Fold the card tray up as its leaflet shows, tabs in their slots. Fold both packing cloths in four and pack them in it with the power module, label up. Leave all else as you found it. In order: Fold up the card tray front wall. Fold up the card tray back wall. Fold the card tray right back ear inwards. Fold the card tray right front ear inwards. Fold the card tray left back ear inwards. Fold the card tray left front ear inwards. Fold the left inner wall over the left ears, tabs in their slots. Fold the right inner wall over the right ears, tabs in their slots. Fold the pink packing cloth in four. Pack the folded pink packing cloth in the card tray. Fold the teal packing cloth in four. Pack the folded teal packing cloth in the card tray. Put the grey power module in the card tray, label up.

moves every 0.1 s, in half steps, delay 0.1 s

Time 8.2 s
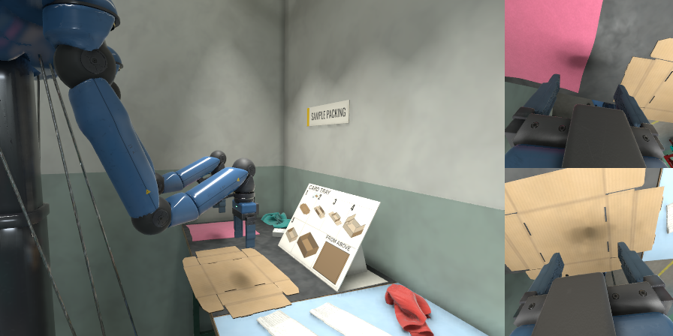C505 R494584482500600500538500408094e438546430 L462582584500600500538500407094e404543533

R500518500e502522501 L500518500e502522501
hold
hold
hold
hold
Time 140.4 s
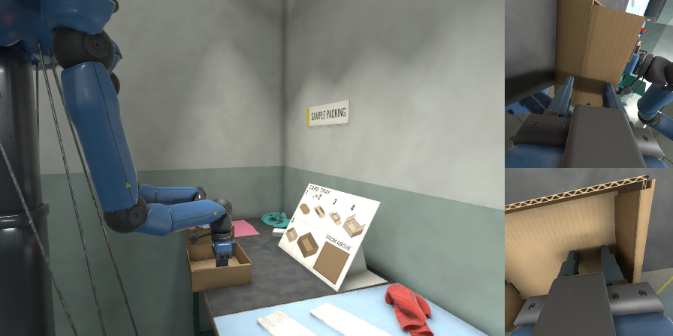C505 R475614483500600500528500404040e426543421 L457593525526553419516415450056e386543519

L521520483496500499500
L513520480492498497500
L506514487494498498500
hold
hold
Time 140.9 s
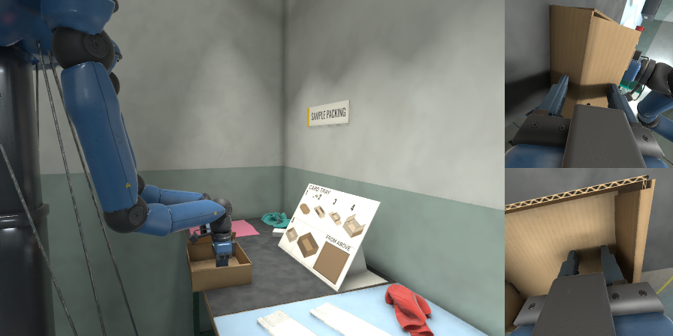C505 R475614483500600500528500404040e426543421 L461597521525549416514413454068e390542521

L503506495512500503497
L506510492526500508500
L504512491532500509494
L504510491532500509493
L503508492526500508500
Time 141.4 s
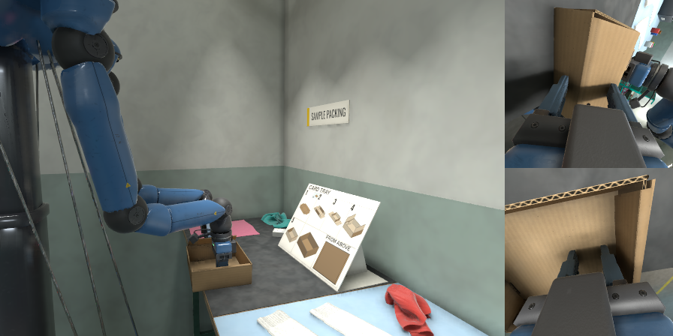C505 R475614483500600500528500404040e426543421 L462598520523562425518422440068e387543517

L503508492520498506500
L503508495517498507500
L503508495517500507497
L503508495518500505500
L502506494518500505500
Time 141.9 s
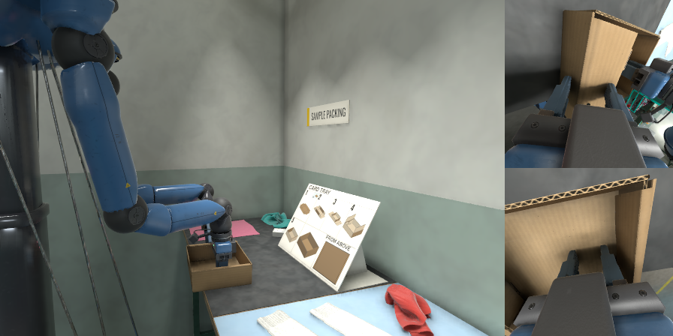C505 R475614483500600500528500404039e426543421 L462600519517579442523439424059e384544513

L502508494518500505500
L501508496520500506496
L502508497520498506500
L502506497518498505497
L502506497518500505500
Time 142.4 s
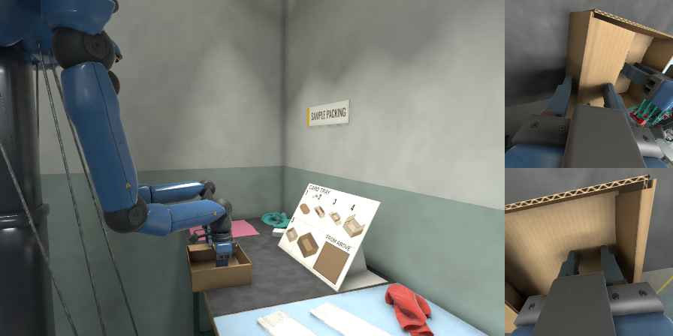C505 R475614483500600500528500404039e426543421 L462601519513590458526456414054e382544510

L501506496520500506497
L502508497520500506500
L502506497518500505500
L502506497518500505500
L501506498517500507497
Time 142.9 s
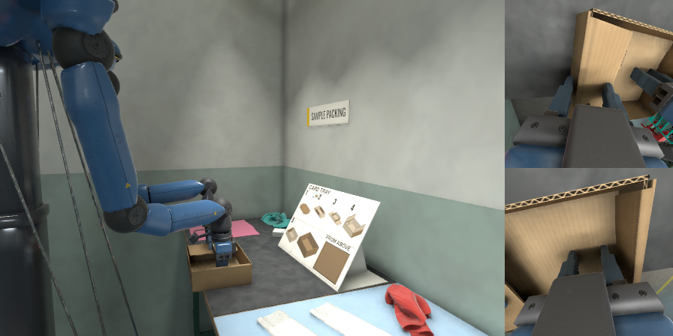C505 R475614483500600500528500404039e426543421 L462603519508597476528475407051e382544509

L501506498514500504500
L502504497509500504500
L502504497506500502500
L501504498508500503496
L499514502517498507500
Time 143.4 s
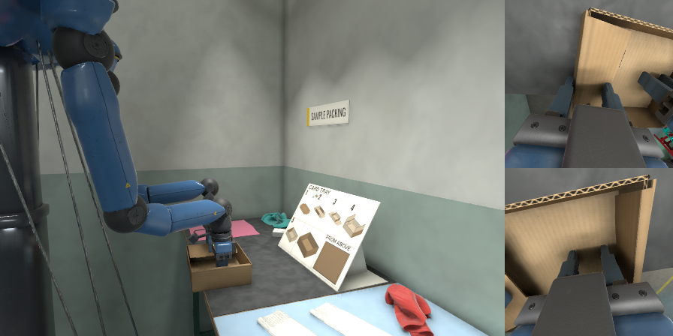C505 R475614483500600500528500404039e426543421 L462604519504599487528486405049e382544509

L499524504528498509494
L499528509532500509500
L498530511528500509490
L497530512516500506492
R495514497499498502500 L498530506503500502490
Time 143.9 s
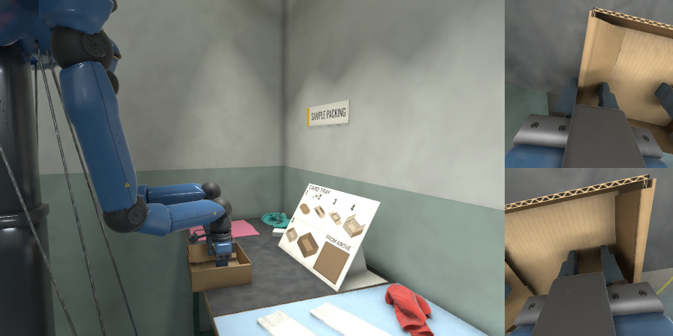C505 R475614483501600500529500404040e426543422 L461606522497599514529514405034e384544508

L497530508496500502490
L497530508493500500490
L497530512491500499500
L498530511491500499490
L497530508494500498490
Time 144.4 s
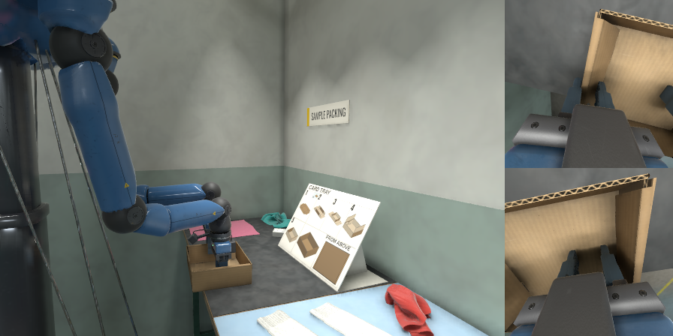C505 R475614483501600500529500404040e426543421 L461606523497599512529512405024e384544508

L497530508494500498490
L497530508496500499490
L497530508499500502490
L497532508501500503490
L497532508502498504490
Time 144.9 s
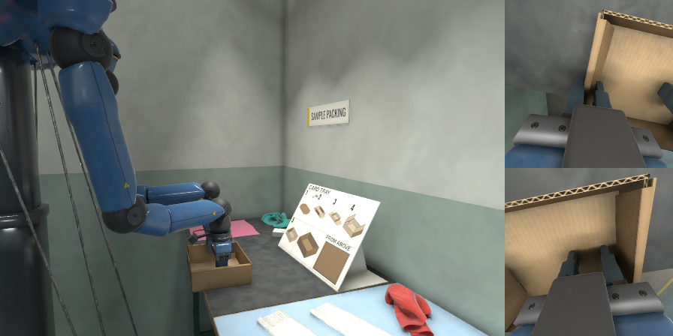C505 R475614483501600500529500404040e426543421 L461606523499600507528507404020e383544508

hold
hold
hold
hold
L498516506505498503510
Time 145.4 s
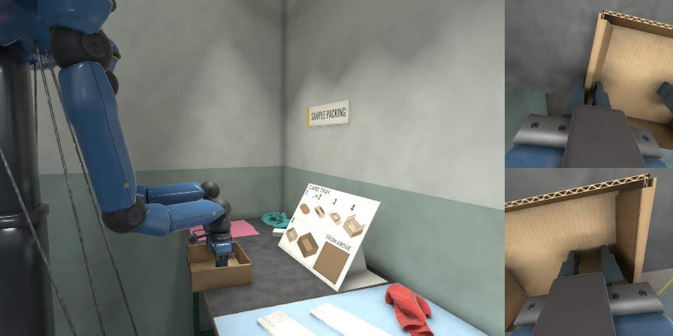C505 R475614483502600500529500404040e426543421 L461605523499600507528507404019e383544508

L501502503502498504500
L502500497494498501500
L503500492488500497507
L499498490484500494500
R498514496 L502500489483498496500
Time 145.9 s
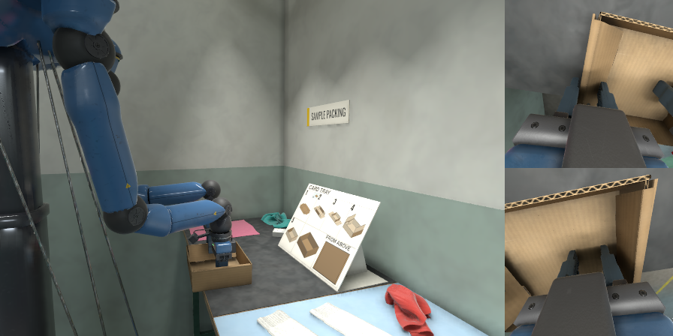C505 R475614483500600500529500404040e426543421 L461605522500600500528500404034e382544508

L503502492483498496500
L502506497486500496500
L501512498
L501516498
L502520497498500499503
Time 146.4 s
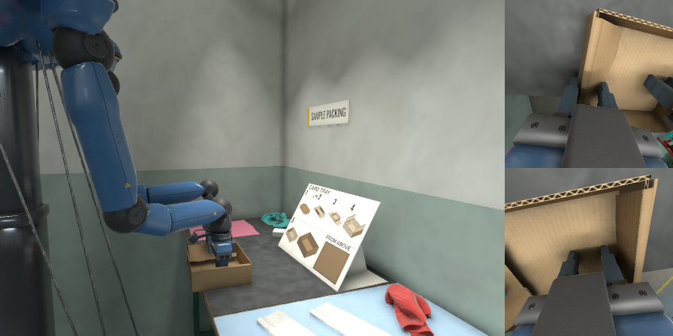C505 R475614483500600500529500404040e426543421 L461606521504599489528488405035e382544509

L502518497
L501514498
L502508497499498502500
hold
L501502498500500500497
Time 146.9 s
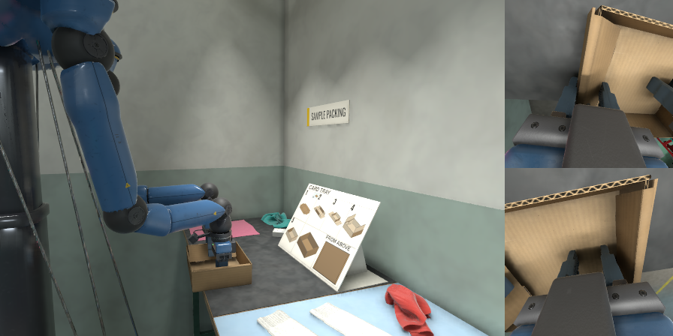C505 R475614483500600500529500404040e426543421 L461608521504599489529488405039e382544509

hold
L501502498500500500496
L501502498498500499508
hold
hold
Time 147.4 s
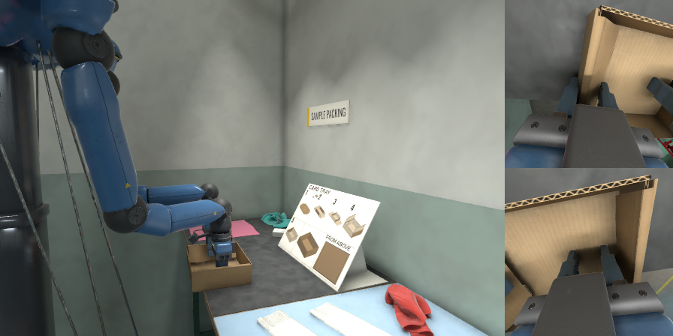C505 R475614483500600500529500404040e426543421 L461608521504599489528488405037e382544509

L502506501514500507500
L501508503529500510500
L500506507532500509500
L499504509528498509490
L500504507518498505500
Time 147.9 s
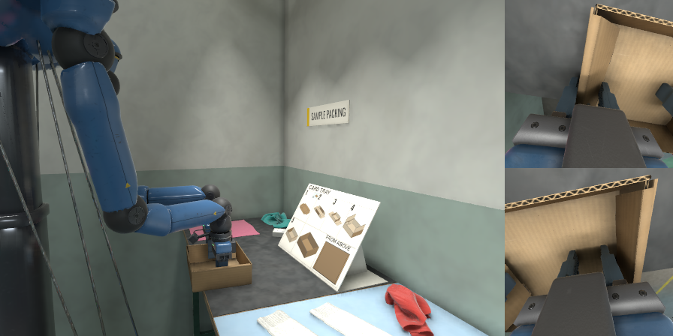C505 R475614483500600500529500404040e426543421 L461609522498600508528508404037e384544508

L499502504506500502490
L499502504
L501502503497500501490
L499500504497500501490
L499502504497500501490
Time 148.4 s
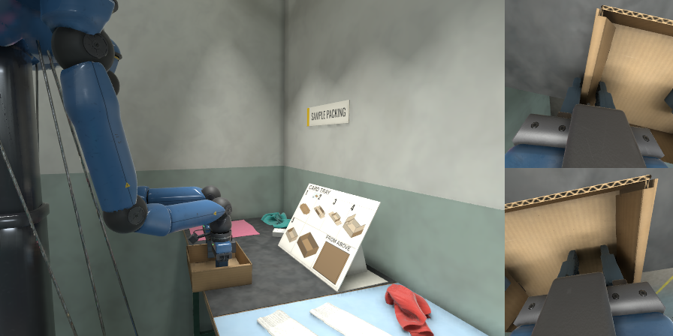C505 R475614483501600500529500404039e426543421 L461609523497599510528511405024e383544508

L499502504500500500490
L499502504500498500490
L501502503502498501491
L502502501503500502493
L502502501503500502493
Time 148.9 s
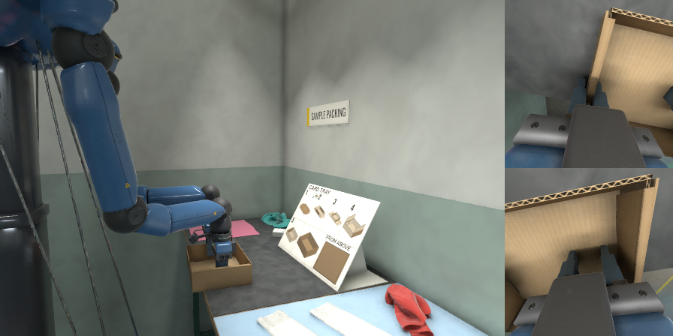C505 R475614483500600500529500404039e426543421 L460609524498600507528507404014e383544508

L502502501503500502493
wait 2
L501504503508498503500
L501506503509498504500
L501508503512498503500
R498506496500500500506 L501510503514498504500
